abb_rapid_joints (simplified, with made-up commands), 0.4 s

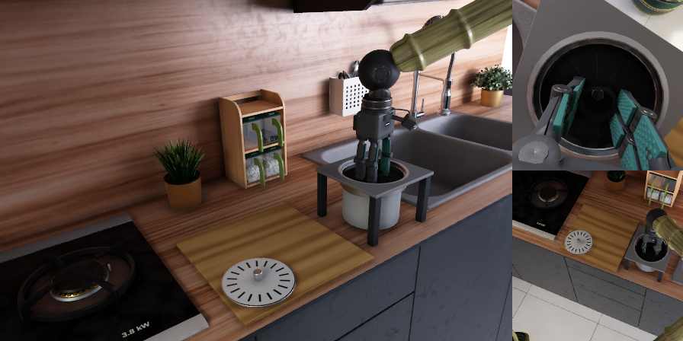R joints 138 41 28 100 -57 -63 34, 754 -354 129, 0 0 -100, 5 100 0, 46. Torso joints 639. Camera 370 449 507, 63 -67 -39, -74 -67 -6
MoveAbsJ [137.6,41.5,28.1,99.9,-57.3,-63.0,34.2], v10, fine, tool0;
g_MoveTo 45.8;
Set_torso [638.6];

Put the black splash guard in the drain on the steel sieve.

MoveAbsJ [137.3,41.4,27.9,100.0,-57.4,-62.4,34.3], v20, fine, tool0;
g_MoveTo 36.1;
